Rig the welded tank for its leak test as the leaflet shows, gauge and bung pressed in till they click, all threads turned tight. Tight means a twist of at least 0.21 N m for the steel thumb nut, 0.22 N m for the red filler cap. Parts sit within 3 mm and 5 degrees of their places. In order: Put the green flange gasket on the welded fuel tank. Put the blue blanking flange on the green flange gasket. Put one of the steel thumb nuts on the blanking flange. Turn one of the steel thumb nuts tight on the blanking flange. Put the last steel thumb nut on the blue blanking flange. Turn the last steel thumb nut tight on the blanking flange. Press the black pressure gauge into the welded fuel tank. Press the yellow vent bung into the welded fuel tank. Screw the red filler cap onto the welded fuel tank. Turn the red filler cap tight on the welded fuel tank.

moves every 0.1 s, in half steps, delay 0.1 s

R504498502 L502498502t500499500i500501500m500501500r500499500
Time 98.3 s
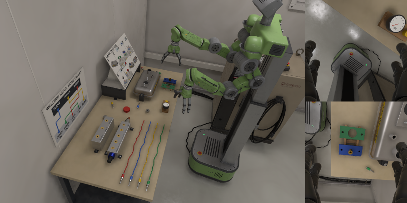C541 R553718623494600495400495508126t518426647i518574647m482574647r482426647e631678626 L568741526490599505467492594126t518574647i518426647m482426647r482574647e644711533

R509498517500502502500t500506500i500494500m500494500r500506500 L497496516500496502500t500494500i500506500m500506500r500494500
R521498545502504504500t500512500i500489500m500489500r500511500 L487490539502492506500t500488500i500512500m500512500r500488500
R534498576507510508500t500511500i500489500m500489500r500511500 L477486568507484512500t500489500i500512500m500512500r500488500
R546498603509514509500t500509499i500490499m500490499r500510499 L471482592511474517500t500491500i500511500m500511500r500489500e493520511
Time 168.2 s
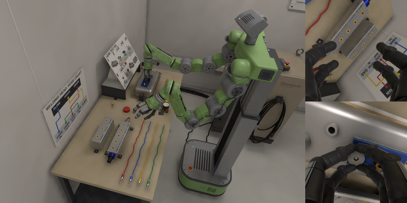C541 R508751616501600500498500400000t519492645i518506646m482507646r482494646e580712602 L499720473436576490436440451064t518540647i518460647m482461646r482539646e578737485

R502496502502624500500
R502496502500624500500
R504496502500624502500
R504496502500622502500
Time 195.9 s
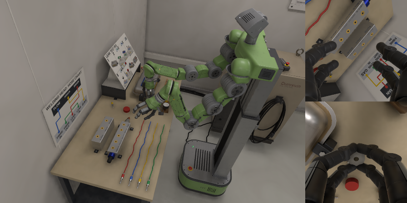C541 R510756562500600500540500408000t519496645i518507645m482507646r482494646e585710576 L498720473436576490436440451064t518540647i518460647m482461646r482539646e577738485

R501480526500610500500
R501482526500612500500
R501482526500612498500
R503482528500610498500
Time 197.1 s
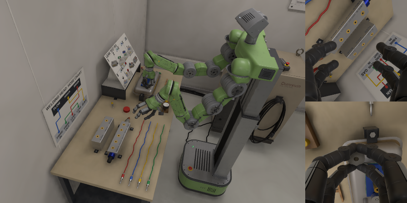C541 R509746579500600500408500539000t519496645i518507645m482507646r482494646e583708584 L499720473436576490436440451064t518540647i518460647m482461646r482539646e577738485

R502484540500584500500
R502486544500546500500
R502488546500520500500
R502494544502508500500
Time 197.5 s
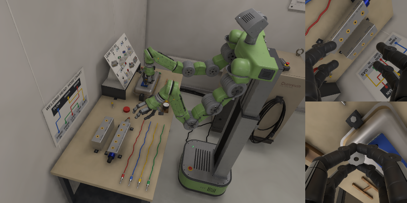C541 R509744587500600499445501584000t519496645i518507645m482507646r482494646e582708588 L498720473436576490436440451064t518540647i518460647m482461646r482539646e577738485

R500498536502504500500
R501504524500502500500
R503504512
hold
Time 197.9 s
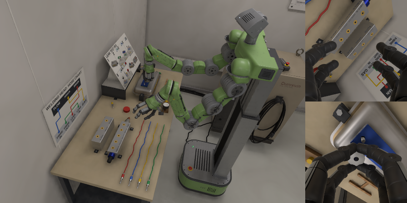C541 R509743594500600500449500586000t519496645i518507645m482507646r482494646e581708592 L498720473436576490436440451064t518540647i518460647m482461646r482539646e577738485

R504498502
hold
hold
R494500500
R486500499
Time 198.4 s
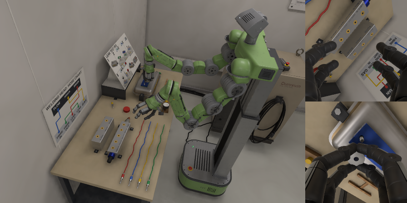C541 R509744595500600500449500586000t519496645i518507645m482507646r482494646e581708592 L499720473436576490436440451064t518540647i518460647m482461646r482539646e577738485

R484500499500500502500
R486502501
R490502502
R492500502
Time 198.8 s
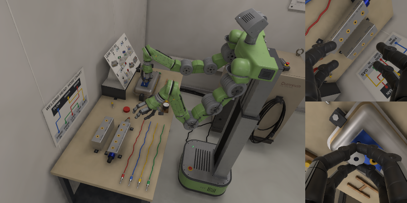C541 R505745595500600500449500586000t519496645i518506645m482507646r482494646e578708592 L498720473436576490436440451064t518540647i518460647m482461646r482539646e577738485

R496500502
R498502500
R498502500
hold
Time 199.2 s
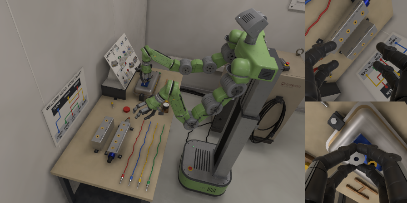C541 R503745595500600500449500586000t519496645i518506645m482507646r482494646e577707592 L499720473436576490436440451064t518540647i518460647m482461646r482539646e577738485

R502500502
R504504502
R504504502
R504504500
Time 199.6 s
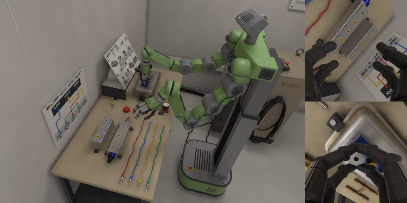C541 R502746595500600500449500586000t519496645i518506645m482507646r482494646e577707592 L498720473436576490436440451064t518540647i518460647m482461646r482539646e577738485

R504506500
R504506500
R504504502
hold
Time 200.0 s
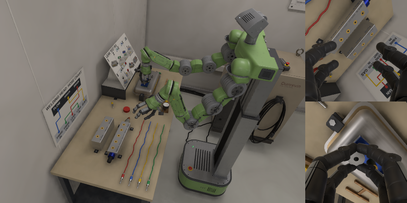C541 R502748594500600500449500586000t519496645i518506645m482507646r482494646e577709592 L499720473436576490436440451064t518540647i518460647m482461646r482539646e577738485

hold
hold
R504502500
R504508500
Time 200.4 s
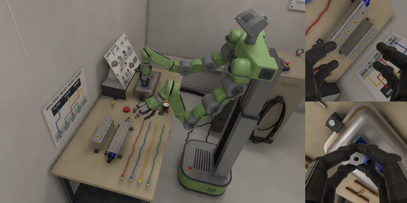C541 R502748595500600500449500586000t519496645i518506645m482507646r482494646e577709592 L498720473436576490436440451064t518540647i518460647m482461646r482539646e577738485

R504508502
R504506502
hold
hold
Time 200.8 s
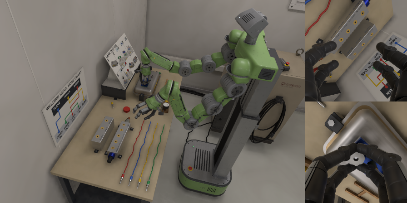C541 R502750594500600500449500586000t520496645i518506645m482507646r482494646e577711592 L498720473436576490436440451064t518540647i518460647m482461646r482539646e577738485

hold
R502496502500496500500
R502496502500494500500t499502499i500495497m500493496r500508496
R502494502500492500500t499494501i500503500m500502499r500499499
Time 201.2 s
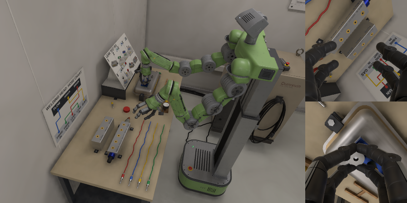C541 R503750595500600500448500585000t520496645i518506645m482506646r482494646e576711592 L499720473436576490436440451064t518540647i518460647m482461646r482539646e577738485

R502494502500484502500t499490501i500508501m500509500r500492500
R502492500500446502500t499489501i500509501m500509501r500492500
R504492500498404500500t499491501i500508501m500509501r500493500
R504494500500380500500t499494501i500503501r500495500e498494502
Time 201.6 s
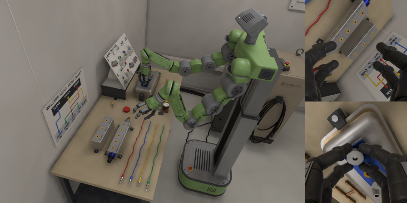C541 R502749595500600500427500568012t519486646i518514646m482513646r482486647e576710592 L498720473436576490436440451064t518540647i518460647m482461646r482539646e577738485

R504498502500376500500t500499500m500501500r500499500
R504498500500376500500t500502500
R504498502500376500500
R506498502500376500500r500501500
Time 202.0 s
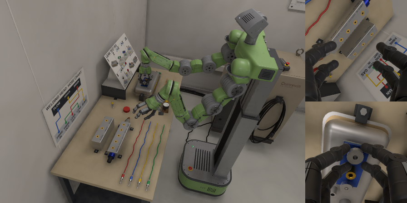C541 R502749595500600500403500475015t518484647i518515647m482516646r482484647e577709592 L498720473436576490436440451064t518540647i518460647m482461646r482539646e577738485

R504498502500376500500
R504498500500376500500
R504500500500376500500
R504498502500376500500e500490500
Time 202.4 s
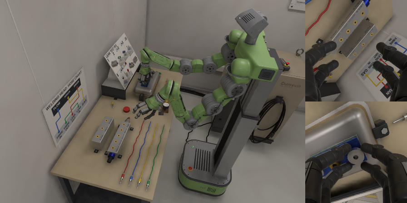C541 R502749594500600500449500414015t518485647i518515647m482515646r482485646e577707592 L499720473436576490436440451064t518540647i518460647m482461646r482539646e577738485

R504498502500376500500
R502496502500376500500
R504498500500376500500
R504498500500376500500
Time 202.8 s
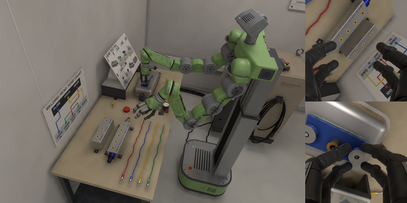C541 R502749595501600500534500406015t518485647i518515647m482515646r482485646e577704592 L498720473436576490436440451064t518540647i518460647m482461646r482539646e577738485

R504500500500376500500
R504498500500376500500
R504498502500376502500
R504498502500378502500
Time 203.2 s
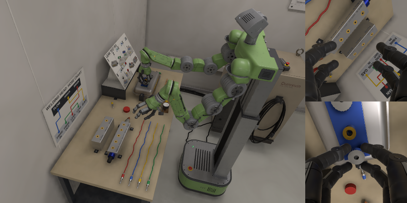C541 R502749594501600500595500468015t518485647i518515647m482515646r482485646e578701592 L498720473436576490436440451064t518540647i518460647m482461646r482539646e577738485

R504498502500378500500
R502498500500376500500
R502498500500376500500
R504498502500376500500
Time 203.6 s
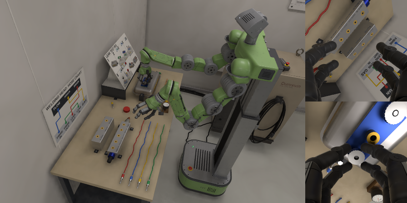C541 R502749594500600500585500553014t518485647i518515647m482515646r482485646e579697592 L499720473436576490436440451064t518540647i518460647m482461646r482539646e577738485

R504498502500376500500e500486502
R504500502500376500500e500494502
R504502502498376500500e498502502
R504502502498376500500
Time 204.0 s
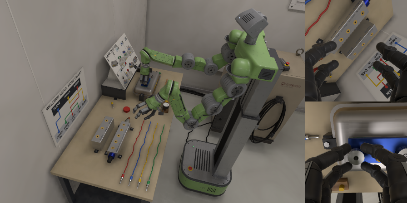C541 R502749595500600501512499599014t518485647i518515647m482515646r482485646e580694591 L498720473436576490436440451064t518540647i518460647m482461646r482539646e577738485

R504502502500384500500e498494502
R502500500500426502500
R502500502500470500500m500502501
hold
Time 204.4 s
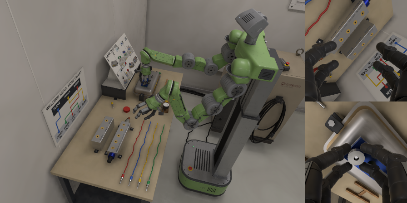C541 R502749594499600500448500586014t518485647i518515647m482513646r482485646e580694592 L499720473436576490436440451064t518540647i518460647m482461646r482539646e577738485

Rm500503502
R504500502t500503500i500497500m500500501r500503500
Rt500505500i500494500m500497501r500505500
R504502502t500505500m500496501
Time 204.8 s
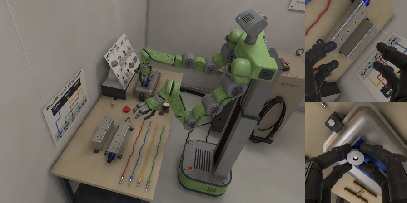C541 R502749594500600500447500585012t518486647i518514647m482512646r482486647e580693592 L498720473436576490436440451064t518540647i518460647m482461646r482539646e577738485

R504504502t500505500i500494500m500496500r500505500
R504502502500508502500t500505500i500494500m500495500r500505500
R504502500500550500500t500506500m500494500r500506500
R504502500498594500500r500506499
